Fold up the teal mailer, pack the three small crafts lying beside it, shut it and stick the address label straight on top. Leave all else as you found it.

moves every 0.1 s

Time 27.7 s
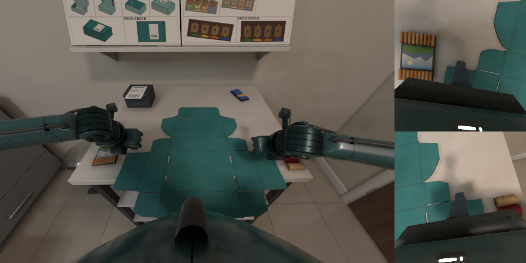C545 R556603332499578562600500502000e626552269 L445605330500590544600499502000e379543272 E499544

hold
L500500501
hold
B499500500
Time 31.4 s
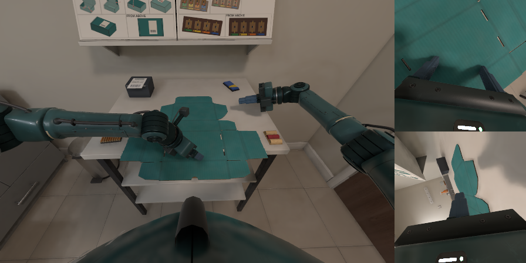C545 R548591386411534530532594489000e597566295 L495609331535586536571500430096e403549296 E499544

hold
hold
R500501502
hold
hold
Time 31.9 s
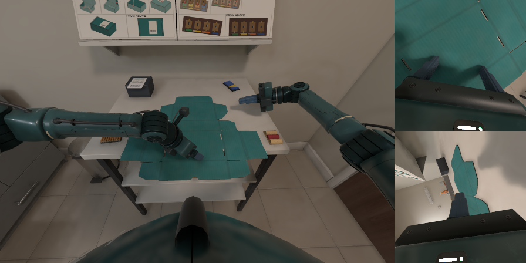C545 R548591387411534530533594489000e597566296 L495609331535586536571500430096e403549296 E499544

L499505500508500501500
L499504500517500501500
L499504500522500501500
L499503500523500501500
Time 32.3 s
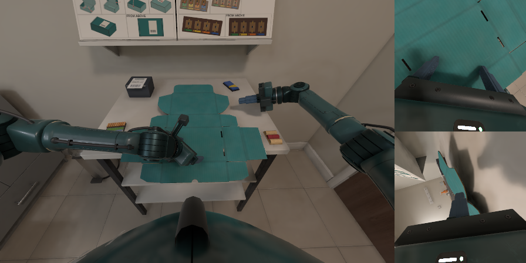C545 R548591387411534530533594489000e597566296 L495609330535576554571516432097e402553295 E499544

L499503500521499501500e503518498
R497500500 L500502501517499501500
R482500501 L500502501510500501500
R467501502
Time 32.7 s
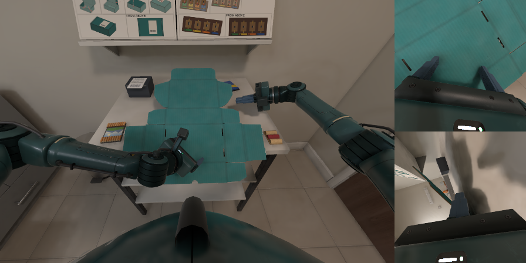C545 R544591387411534530533594489000e597567296 L495608330534560573571534439096e403559294 E499544

R459501501e492502504
R460501501 L499503502498500501500
R463500501 L499504502494500501500
R468500501 L499506503488499500500
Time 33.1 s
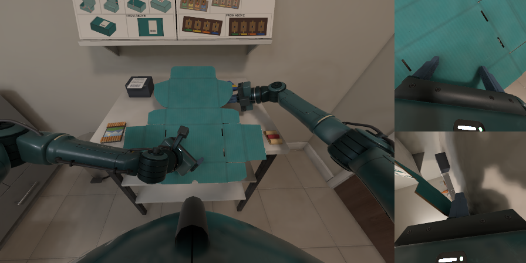C545 R525591387411534530533594489000e592568298 L495608330534564569571530437096e403558294 E499544

R482501501 L499508503480500500500
L499511502474500500500
R499500501 L499512501473500500500
R500498499 L499513500476500499500e504486504
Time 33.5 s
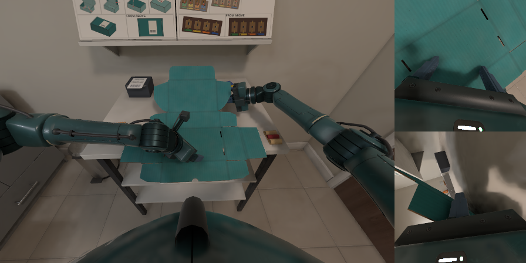C545 R522591387411534530533594489000e590569299 L495609331534581548571511431097e403550296 E499544

R501495490 L499513499484500499500
R502491480499499500500
R502486475499495499500
R501481474500491499500 L499511498496500499500
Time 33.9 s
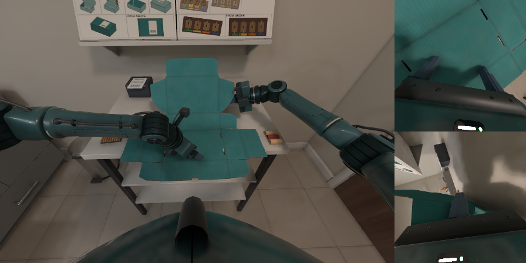C545 R523586378410535525534594491000e597568295 L495609331535585539571503430097e404547296 E499544

R501479471500490500500e517490493
R501481467500489501500
R501487464499488500500
R501492463499488500500
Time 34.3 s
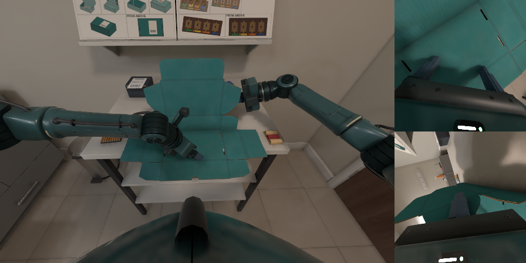C545 R523579366407535512534594496000e605565291 L495609331535585538571502430097e403547296 E499544

R502497463500489500500
R502503464500490500500
R501507466499492500500e515501485
R501509469
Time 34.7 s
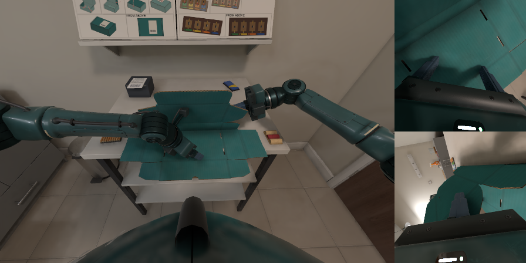C545 R524579348406535498535594501000e611566284 L495609331536585538571501430097e403547296 E499544

R501511473
R501511479500499501500
R500508488
R500507494
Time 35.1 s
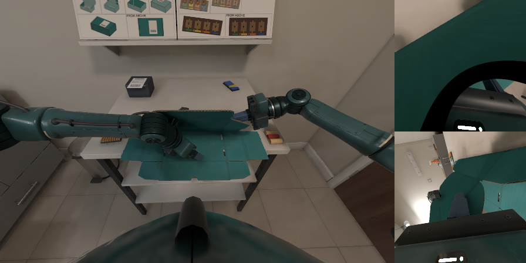C545 R524582341406533499533594502000e616567278 L495609331537585538570501429096e403548296 E499544

hold
hold
R500499510498498496500
R500493524499499493500
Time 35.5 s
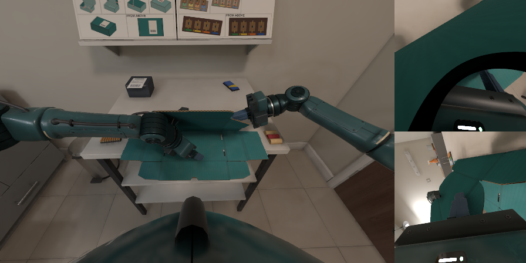C545 R524580344407536497536593501000e615567280 L495609331537585537570501429096e403548296 E499544

R503490540500504492500
R506493549499508492500e482484524
R511503555499512493500e481487522
R515514555500514496500e482496517
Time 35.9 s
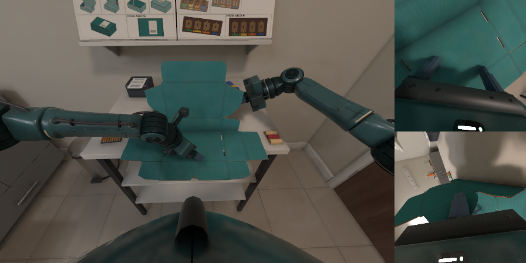C545 R528580364412546509545589495000e607562290 L495609331537585537570500429096e403548296 E499544

R520526542501513502500
R523534527502510507500
R521539512501506503500
R515540500500502496500
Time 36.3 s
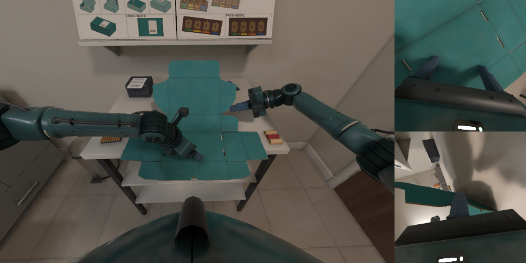C545 R536594374412542520541591491000e604568290 L495609331537586536570500429096e403547296 E499544

R512536487498498487500
R511530477496496482500
R506514473497497488500e518489489
R501500473498499495500
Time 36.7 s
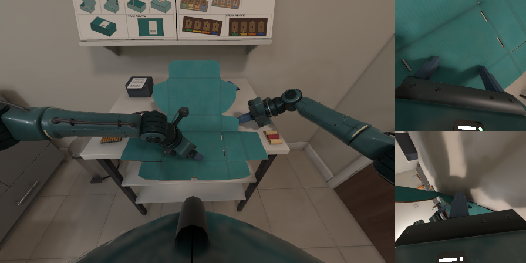C545 R540604364420559515558581490000e609566287 L495609331537586536570500429096e403548296 E499544

R495493470
R490488469
R482488472500504500500
R473489478500509500500
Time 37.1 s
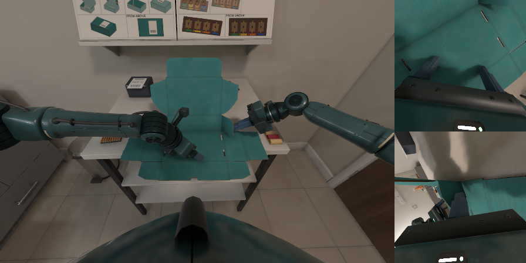C545 R534599351422559519558580487000e617563279 L495609331537586536570500429096e403548296 E499544

R466493488500514500500
R463496499500517500500
R463501508499517500500e488493518
R468506515499516500500e484496521
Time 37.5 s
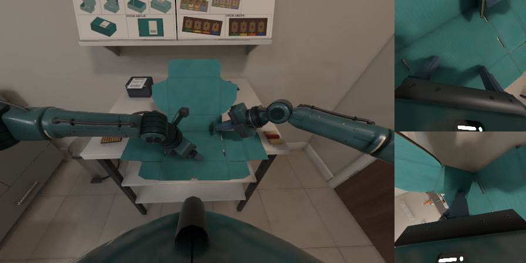C545 R518597351428560537553580473000e616560282 L495609331537586536570500429096e403548296 E499544

R477509517500513501500e484502517
R485509516500509501500
R492508512500505500500
R496506508
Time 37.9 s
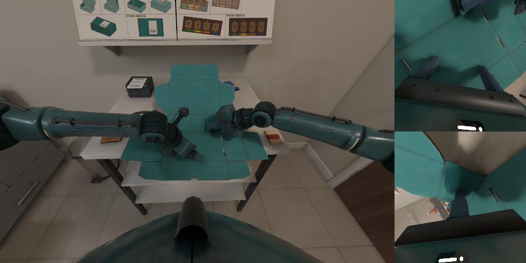C545 R512600357432559544549581468000e610561288 L495609331537586536570499429096e403548296 E499544

R498504505
hold
hold
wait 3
R501502502
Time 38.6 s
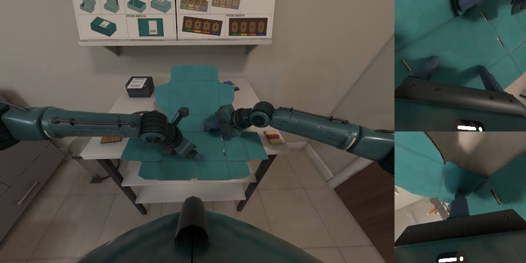C545 R511601357432559544549581468000e609562288 L495609331537586536570499429096e403548296 E499544

hold
hold
hold
R510494486500495500500
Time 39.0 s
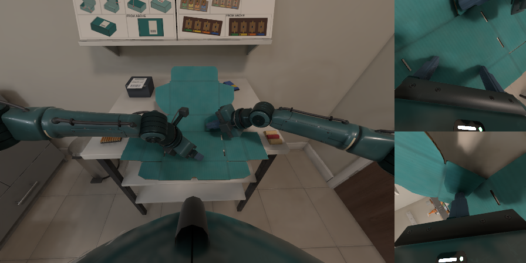C545 R512601357432559545549581468000e609562288 L495609331537586536570499429096e403548296 E499544

R522489474499490500500
R532490479499487500500
R537494489499484500500e517503478
R538498487500484501500 L499507500
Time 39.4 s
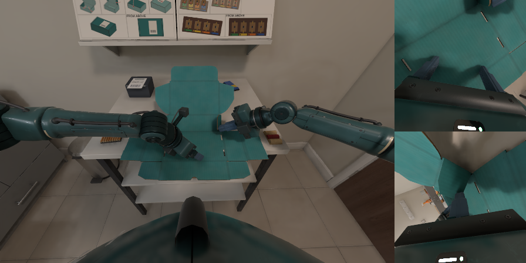C545 R523597350427559534554580475000e618560279 L495609331537586536571500429096e403548296 E499544

R536502469500490502500 L499496500
R530505454501498502500 L496489502497494502500
R522506444501503503500 L489489508495484503500
R512506445501506503500 L485496512492477504500
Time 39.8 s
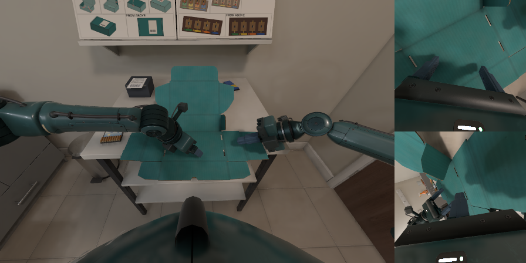C545 R538599331423557528554582481000e630557259 L493606332530588536578498438096e404545296 E499544

R500506452501509503500 L486499511492477504500
R491505458501510503500 L489500508493480503500
R489504466501509503500 L492500506494484502500e509494505
R491503478502506503500 L495500504496489502500e508495503
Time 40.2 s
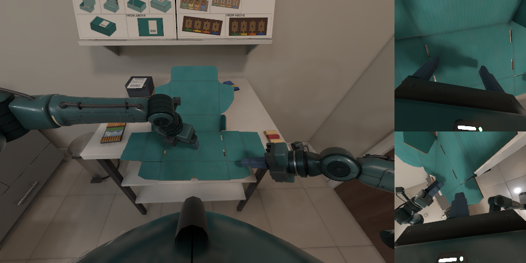C545 R537601312425553540547585476000e634550246 L488605336515593533593497464096e408543299 E499544

R493504486502504503500 L497500502497492502500
R493505489501504503500 L498500502498493501500
R493505490501505502500 L498501502498494501500
R493504490502505502500 L498501502498494501500
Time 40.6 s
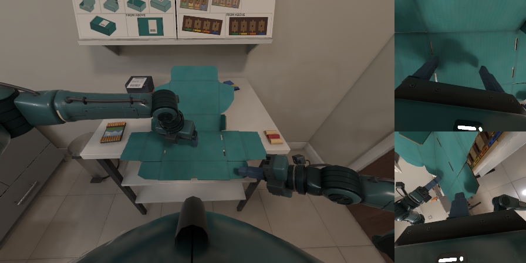C545 R533602306425549545542587475000e635551244 L487605336510595530597498475096e410543300 E499544

R493504489502504503500 L498500501498494501500
R494503490502504503500 L498500501498494501500
R495503492502504502500 L498500502498494501500
R497503496501503502500
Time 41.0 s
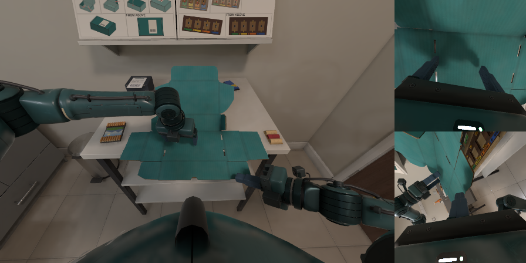C545 R531604301426545551537589475000e634554242 L486605337506596528599499485096e412543300 E499544

L499500500499499500500
hold
R500500500
L500501500
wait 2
